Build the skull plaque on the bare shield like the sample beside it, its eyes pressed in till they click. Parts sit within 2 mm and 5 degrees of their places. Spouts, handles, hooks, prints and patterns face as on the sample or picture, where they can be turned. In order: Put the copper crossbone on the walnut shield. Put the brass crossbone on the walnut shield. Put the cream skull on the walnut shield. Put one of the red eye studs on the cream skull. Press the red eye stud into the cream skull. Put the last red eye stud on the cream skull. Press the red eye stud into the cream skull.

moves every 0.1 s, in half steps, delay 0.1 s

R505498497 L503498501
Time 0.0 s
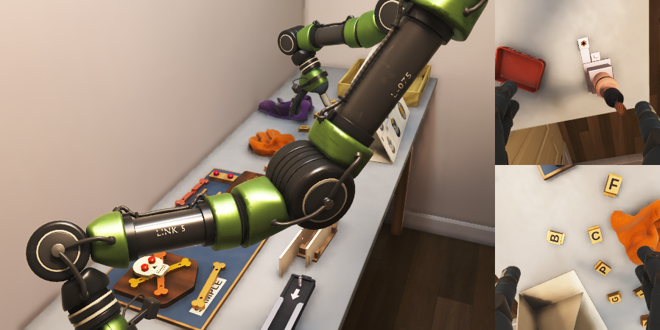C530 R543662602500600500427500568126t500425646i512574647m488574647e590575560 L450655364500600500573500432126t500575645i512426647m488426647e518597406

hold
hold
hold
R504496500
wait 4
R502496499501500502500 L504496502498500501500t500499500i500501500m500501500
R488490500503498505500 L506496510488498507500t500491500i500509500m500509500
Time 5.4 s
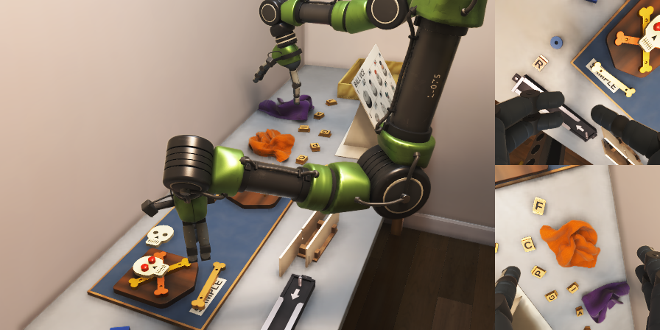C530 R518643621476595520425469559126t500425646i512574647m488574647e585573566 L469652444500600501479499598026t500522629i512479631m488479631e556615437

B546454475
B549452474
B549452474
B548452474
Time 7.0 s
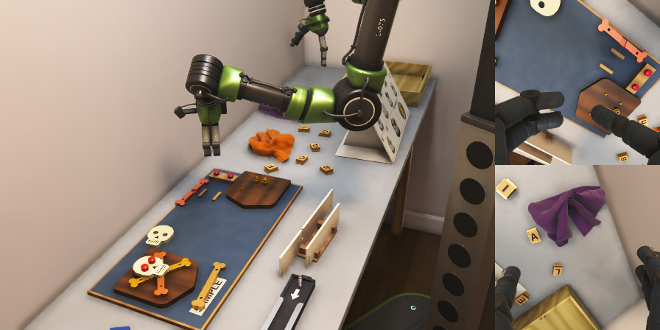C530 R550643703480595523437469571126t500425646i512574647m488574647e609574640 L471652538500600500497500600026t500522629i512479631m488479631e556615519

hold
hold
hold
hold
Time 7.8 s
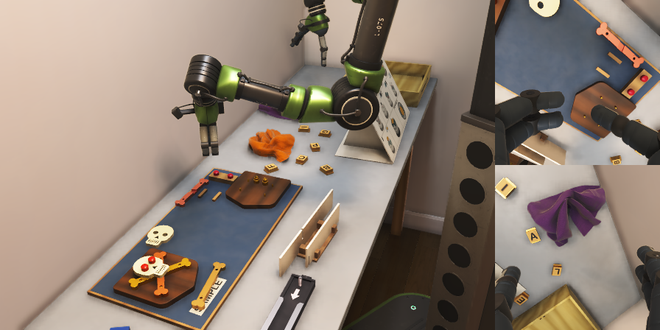C530 R550644704480595523437469571126t500425646i512574647m488574647e608573640 L469653541500600500489500599026t500522629i512479631m488479631e555615519

L429588556500422500500
R504498499 L429602556500416503500
L435610550500414503500
L439616546500414503500
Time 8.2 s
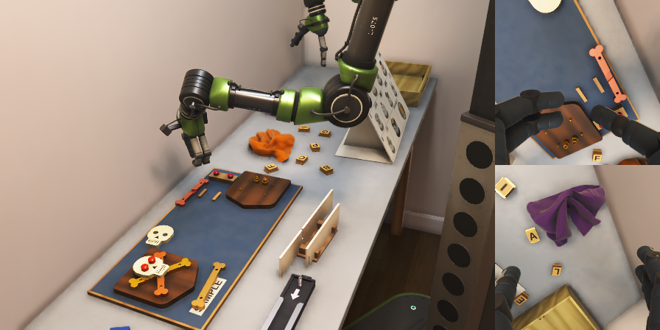C530 R550644705480595523437469571126t500425646i512574647m488574647e608573640 L457667549502600500450501587027t500522629i512479631m488479631e551614521

L448610541501420504500
L458602534501428504500
L472580523500444506500
L485560514500462503500
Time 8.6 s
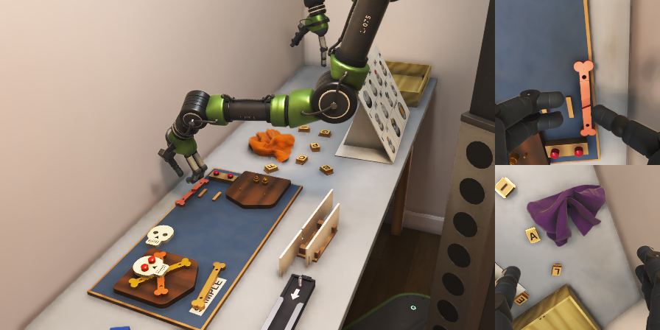C530 R550644704480595523437469571126t500425646i512574647m488574647e608573640 L449684555501600500419501559027t500522629i512479631m488479631e546613525

L496538507500478503500
L501522501
L501512499
hold
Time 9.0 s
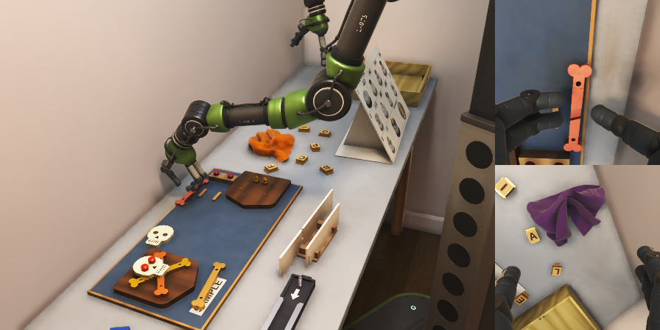C530 R550644705480595523437469571126t500425646i512574647m488574647e608574640 L447691557500600500412500548027t500522629i512479631m488479631e544612526

hold
L503498500
hold
hold
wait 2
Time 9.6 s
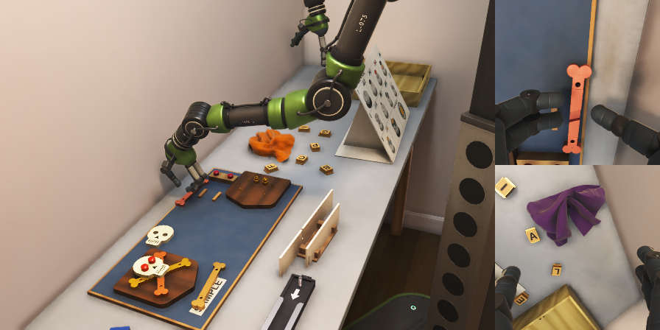C530 R550644705480595523437469571126t500425646i512574647m488574647e608573640 L447691557500600500412500547027t500522629i512479631m488479631e544612526

L504508499
L504520499
L504530499
L503532500500498500500
L504532499
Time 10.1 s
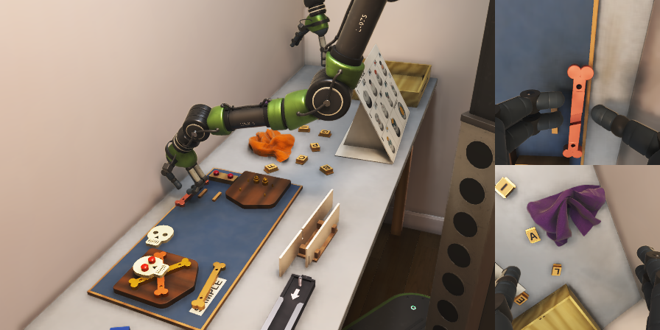C530 R550644704480595523437469571126t500425646i512574647m488574647e608573640 L448694557500600500412500547027t500522629i512479631m488479631e543612526

L503528500
L504524499
L501520499
L503514497
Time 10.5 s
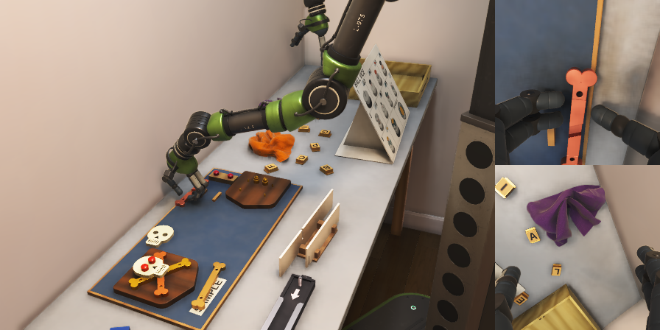C530 R550644705480595523437469571126t500425646i512574647m488574647e608573640 L448699557500600500411500547027t500522629i512479631m488479631e541611527

L501508499
L503504500
hold
hold
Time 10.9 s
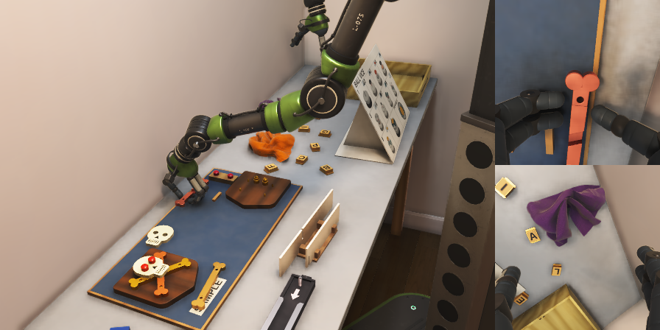C530 R550644704480595523437469571126t500425646i512574647m488574647e608574640 L448701556500600500411500547027t500522629i512479631m488479631e540611527

Lt500496500i500504500m500504500
Lt500495500i500505500m500505500
Lt500495500i500505500m500505500
Li500505500m500505500
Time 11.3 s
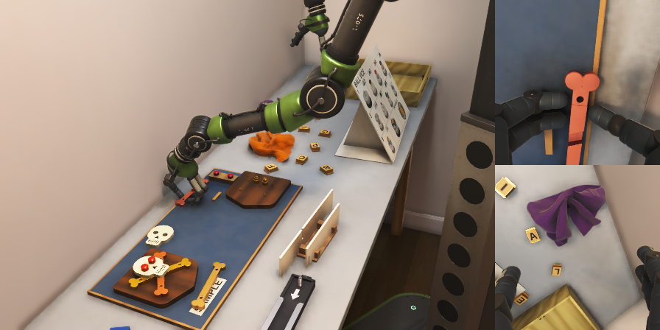C530 R550644704480595523437469571126t500425646i512574647m488574647e608573640 L448701557500600500411500547020t500519630i512482630m488482631e540611527

Lt500501500i500505500m500505500
Lt500501500i500505500m500505500
Li500505500m500505500
Li500505500m500505500
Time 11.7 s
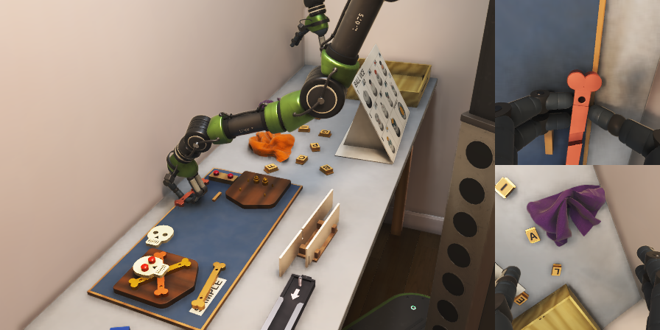C530 R550644705480595523437469571126t500425646i512574647m488574647e608573640 L448701557500600500411500547015t500519630i512488631m488488631e540611527

Li500505500m500500499
Lt500499499i500500499m500500499
Lt500490495i500505497m500506497
Lt500482489i500511493m500512493
Lt500478484i500515490m500516490
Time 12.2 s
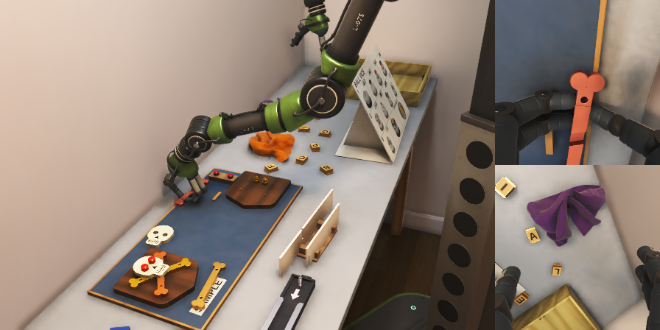C530 R550644705480595523437469571126t500425646i512574647m488574647e608573640 L448701557500600500411500547012t500519629i512491630m488489630e540611527

Lt500479485i500514491m500515491
hold
Lm500515491
hold
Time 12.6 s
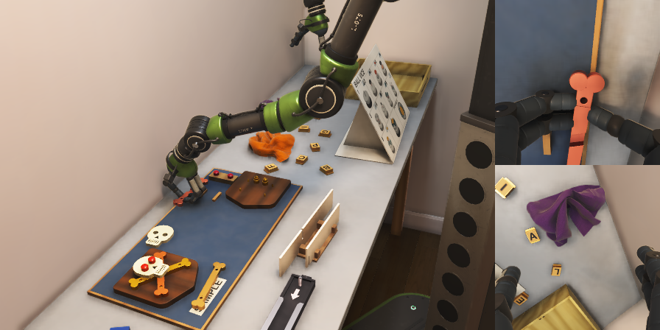C530 R550644705480595523437469571126t500425646i512574647m488574647e609574640 L447701557500600500412500547009t500517628i512492630m488491630e540611527

hold
L506490497
L506480497
L507466496500506500500
L507450499500512500500t500482488i500515490
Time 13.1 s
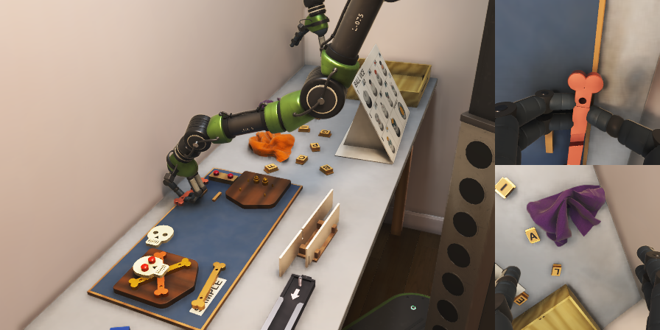C530 R550644705480595523437469571126t500425646i512574647m488574647e609574640 L448700557501600500412501547009t500516627i512491630m488490630e540611527

L520434501500526500500
L538422503501540499500
L568424505504552499500t500482489m500516489
L593434506504560496500
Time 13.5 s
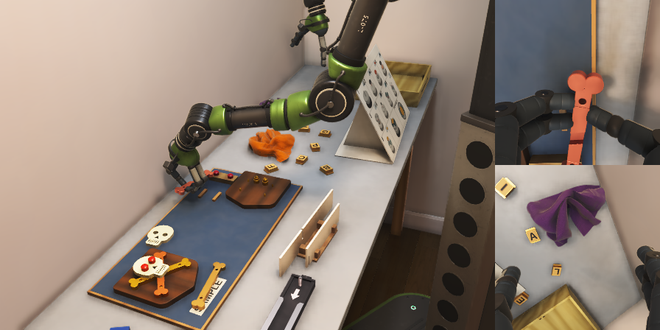C530 R550644704480595523437469571126t500425646i512574647m488574647e609573640 L451691557501600500419501559009t500516627i512491630m488490630e545613526

L616454507504566496500
L626472508504568496500
L631494509504568496500
L630508510503566494500
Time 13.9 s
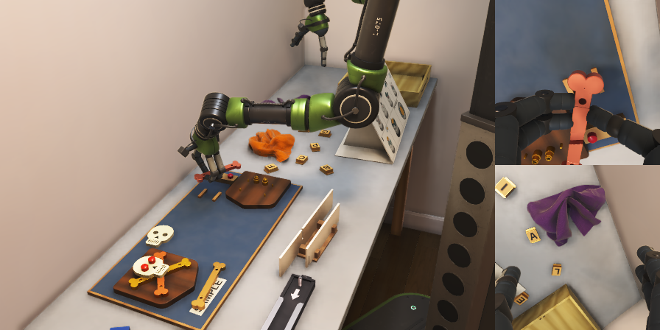C530 R550644704480595523437469571126t500425646i512574647m488574647e609574640 L468684558502600501444500583009t500516627i512491630m488490630e558615522

L620522508503562494500
L603530508502556496500
L576532505502544496500
L549528503502530496500
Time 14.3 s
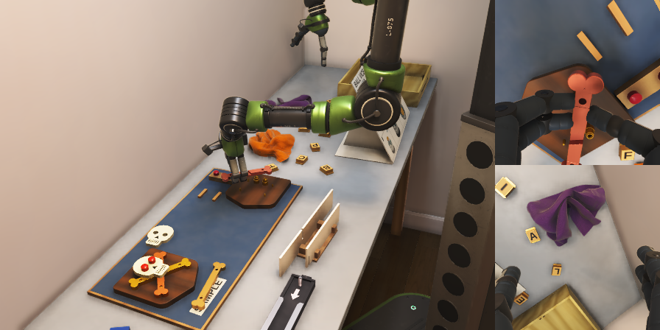C530 R550644705480595523437469571126t500425646i512574647m488574647e608573640 L486687559505600501473500596009t500516627i512491630m488490630e569616519

L525522501500518497500t500482490m500517488
L513516499
hold
hold
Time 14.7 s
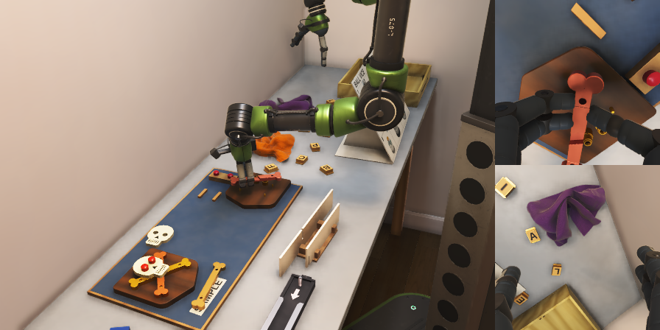C530 R550644705480595523437469571126t500425646i512574647m488574647e608573640 L490691560506600500484501599009t500516628i512491630m488490630e571616519

L501500499
hold
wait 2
L501506499487498495500
L501514499478496494500
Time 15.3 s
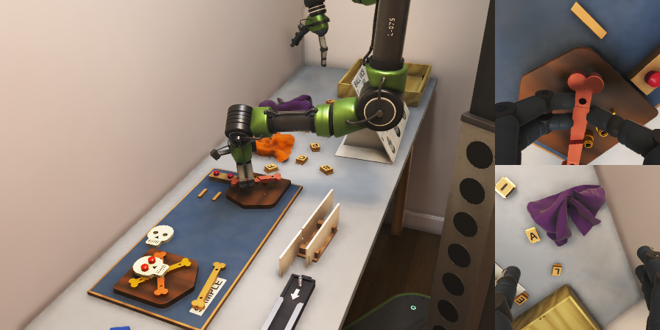C530 R550644705480595523437469571126t500425646i512574647m488574647e608573640 L490691560506600500484501599009t500516628i512491630m488490630e571616519

L501516499478496494500
L503516500
L501514499
L503514500t500483490i500516490m500517487
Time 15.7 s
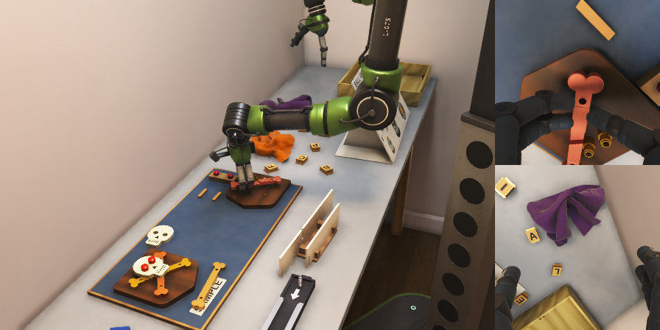C530 R550644705480595523437469571126t500425646i512574647m488574647e608573640 L490694559509599490482512598009t500516628i512491630m488491630e568616520

L501514499
L503512500
L501510499
hold
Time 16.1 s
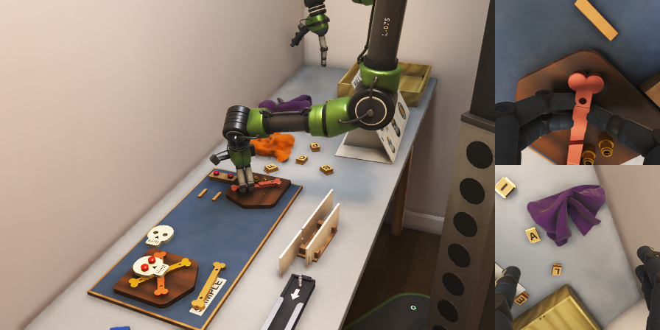C530 R550644704480595523437469571126t500425646i512574647m488574647e608573640 L490697559509599490482512598009t500516628i512491630m488491630e567616520

L503504500
hold
hold
hold
Lt500491496i500509495m500510494
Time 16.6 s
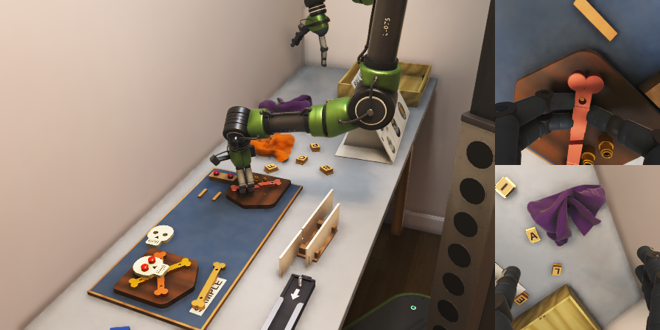C530 R551644704480595523437469571126t500425646i512574647m488574647e608573640 L490697559509599490482512598008t500516627i512491630m488490630e567616520

L503502497t500500501i500501500m500501500
L503500497t500502500i500499500m500499500
L503498497t500503500i500498499m500498499
L503492500t500504500i500497499m500498499
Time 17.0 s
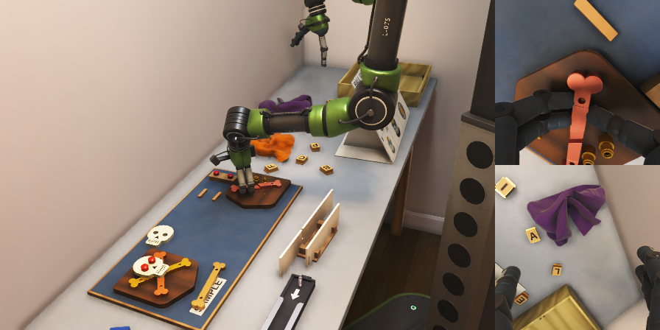C530 R550644704480595523437469571126t500425646i512574647m488574647e608573640 L490697559509599490482512598012t500517627i512489631m488488631e567616520

L503484500t500504500m500498499
L503470500
L503456497t500501501i500494500m500495500
L503442497t500498502i500495501
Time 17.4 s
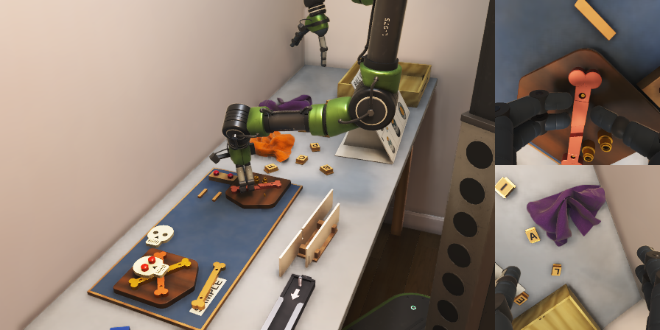C530 R550644705480595523437469571126t500425646i512574647m488574647e608573640 L490694560509599490482512598018t500521627i512486630m488486630e567616520

L501436499t500498502
L501440499t500499501m500498500
L501452499i500499500
L501470499
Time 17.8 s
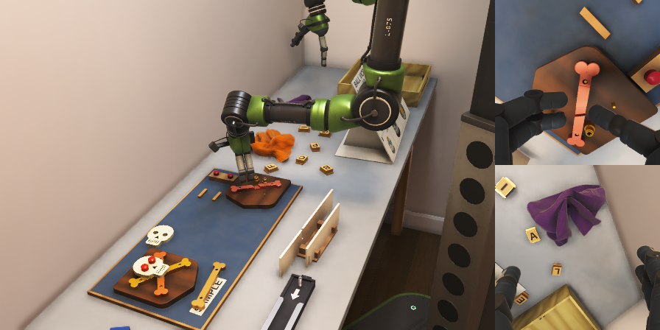C530 R550644704480595523437469571126t500425646i512574647m488574647e608573640 L490685559509599490482512598021t500520629i512482631m488482630e569616520

L501484499
hold
hold
hold
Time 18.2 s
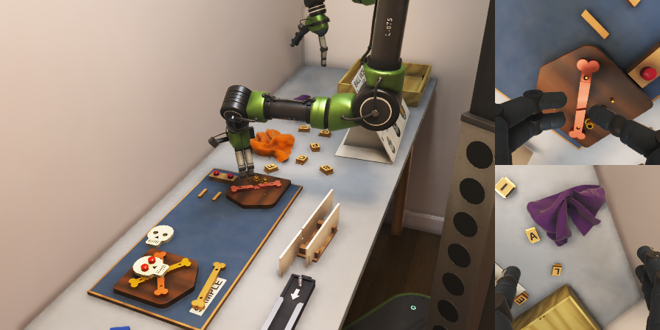C530 R550644705480595523437469571126t500425646i512574647m488574647e608573640 L490683559509599490482512598022t500520629i512481631m488481630e569616519

Lt500501501m500499501
Lt500511507i500489507m500489507
Lt500538514i500462514m500462514
Lt500564506i500434506m500434506
Lt500569490i500432491m500432491
hold
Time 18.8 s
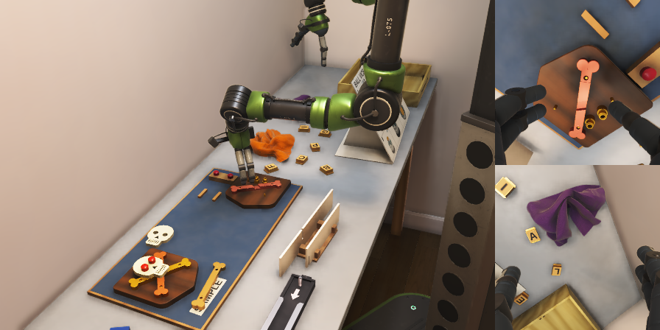C530 R550644705480595523437469571126t500425646i512574647m488574647e608573640 L490683559509599490482512598093t500555643i512446645m488445645e569616519

Lt500523487i500477487m500477487
hold
hold
L498498477501502501500t500495503i500505503m500505503
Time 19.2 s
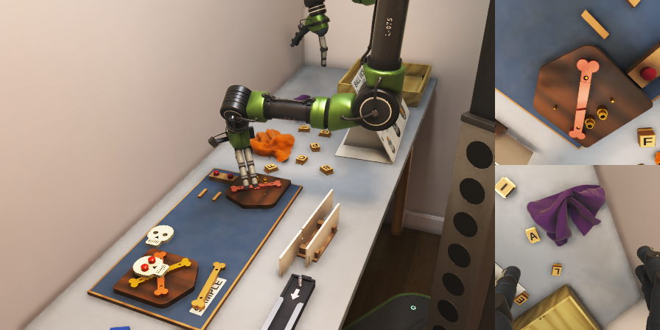C530 R550644705480595523437469571126t500425646i512574647m488574647e608573640 L490683559509599490482512598126t500603627i512399630m488398629e569616519

L492498453501506501500t500487509i500513508m500513508
L484498416503512503500i500513509m500512508
L477496387503518503500t500490507i500512508m500512508
L473496369504520504500t500491506m500509506
